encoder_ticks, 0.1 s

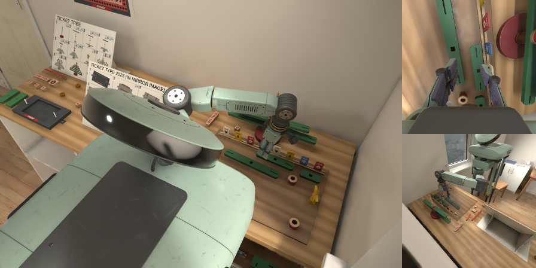R joints -41 106 81 114 78 98 27, 656 -108 99, 7 12 -99, 98 -19 5, 50. Torso joints 577. Base. Camera -133 -242 986, 60 33 -73, 48 -88 0
1583,3249,2964,3342,2934,3160,2355,50,577,0,0,2048

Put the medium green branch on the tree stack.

1541,3217,2955,3393,2906,3121,2279,50,577,0,0,2048
